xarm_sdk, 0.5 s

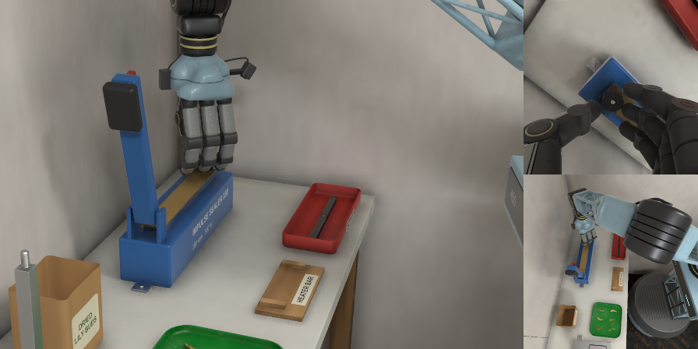R 646 -284 930, 0 0 -100, -51 86 0, 26, tips 0 -25 176, 30 25 178, 0 25 178, -30 24 178. Base. Camera 430 1016 1428, 8 -92 -37, -99 -10 3
arm.set_servo_cartesian([646.2, -284.3, 930.4, -179.9, -0.1, -149.2])
arm.set_gripper_position(148)
arm.move_thumb(0.0, -24.9, 175.6)
arm.move_index(30.3, 24.6, 178.3)
arm.move_middle(0.0, 24.9, 178.3)
arm.move_ring(-30.3, 23.8, 178.3)
base.move(0.0, 0.0, 0.0)

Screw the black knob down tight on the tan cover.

arm.set_servo_cartesian([642.5, -280.1, 928.8, -179.9, -0.2, -121.3])
arm.set_gripper_position(202)
arm.move_thumb(0.0, -30.8, 175.8)
arm.move_index(30.3, 29.1, 178.1)
arm.move_middle(0.0, 29.1, 178.2)
arm.move_ring(-30.3, 28.2, 178.5)
base.move(-0.3, 0.0, 0.0)
